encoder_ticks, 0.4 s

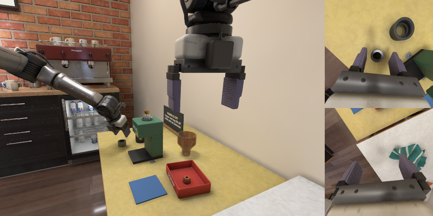R joints 88 7 -79 89 -93 99 1, 500 64 324, 2 3 -100, 98 -19 1, 94. L joints 40 84 -71 98 -135 49 80, 430 610 73, 36 34 -87, 68 -73 0, 56. Torso joints 324. Camera 330 -160 375, 37 90 -23, 92 -38 1
3052,2132,1151,3055,994,3175,2065,94,2498,2999,1236,3168,512,2611,2962,56,324

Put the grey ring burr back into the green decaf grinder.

3052,2132,1151,3056,994,3175,2065,94,2494,2995,1235,3164,505,2610,2971,56,324
